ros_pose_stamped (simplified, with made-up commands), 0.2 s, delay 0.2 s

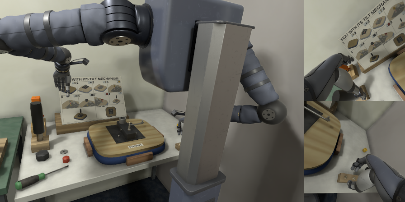R 251 -224 89, 0 0 -100, 94 -35 0, 33, tips 15 22 125, 24 68 126, 7 72 126, -10 41 66, -21 39 60. L 549 333 292, 0 0 -100, -100 0 0, 96, tips 15 12 123, 21 -106 124, 4 -106 125, -13 -107 122, -28 -104 102. Base. Camera -478 409 589, 82 -47 -31, -47 -88 8
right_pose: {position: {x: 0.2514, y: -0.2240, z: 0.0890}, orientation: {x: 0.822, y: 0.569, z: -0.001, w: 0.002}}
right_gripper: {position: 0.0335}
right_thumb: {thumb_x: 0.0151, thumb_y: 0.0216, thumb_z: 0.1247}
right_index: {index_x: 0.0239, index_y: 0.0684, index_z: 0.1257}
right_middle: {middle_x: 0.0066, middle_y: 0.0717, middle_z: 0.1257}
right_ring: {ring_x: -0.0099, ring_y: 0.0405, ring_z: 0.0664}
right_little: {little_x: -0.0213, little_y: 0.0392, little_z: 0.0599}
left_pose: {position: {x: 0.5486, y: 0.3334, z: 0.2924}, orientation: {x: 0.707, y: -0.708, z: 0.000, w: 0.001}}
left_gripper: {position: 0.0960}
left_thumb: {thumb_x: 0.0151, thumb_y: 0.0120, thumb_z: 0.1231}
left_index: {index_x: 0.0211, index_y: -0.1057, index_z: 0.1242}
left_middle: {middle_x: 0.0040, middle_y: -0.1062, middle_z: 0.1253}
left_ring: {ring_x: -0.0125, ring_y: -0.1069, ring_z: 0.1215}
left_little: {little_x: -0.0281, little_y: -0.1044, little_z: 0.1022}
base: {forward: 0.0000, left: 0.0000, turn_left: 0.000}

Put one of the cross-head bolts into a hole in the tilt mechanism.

right_pose: {position: {x: 0.2476, y: -0.2229, z: 0.0753}, orientation: {x: 0.822, y: 0.569, z: -0.002, w: 0.001}}
right_gripper: {position: 0.0173}
right_thumb: {thumb_x: 0.0152, thumb_y: 0.0307, thumb_z: 0.1243}
right_index: {index_x: 0.0239, index_y: 0.0627, index_z: 0.1257}
right_middle: {middle_x: 0.0066, middle_y: 0.0622, middle_z: 0.1252}
right_ring: {ring_x: -0.0100, ring_y: 0.0404, ring_z: 0.0667}
right_little: {little_x: -0.0210, little_y: 0.0392, little_z: 0.0597}
left_pose: {position: {x: 0.5489, y: 0.3327, z: 0.2922}, orientation: {x: 0.706, y: -0.708, z: -0.001, w: 0.001}}
